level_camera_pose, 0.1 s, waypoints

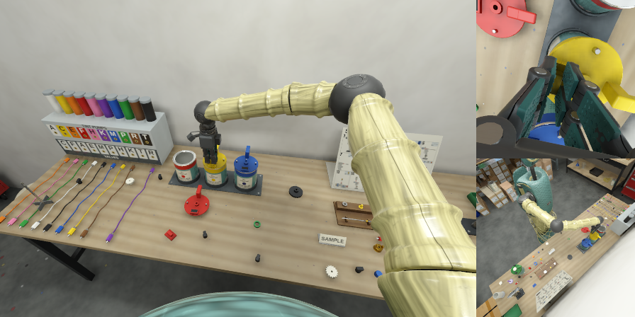R -120 630 671, -1 100 0, 15 0 99, 11. Base. Camera 817, 0 68 73, 100 0 0
R470657418499600500515500599011 B500500500

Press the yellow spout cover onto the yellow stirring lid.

R470659418500600500516500599000
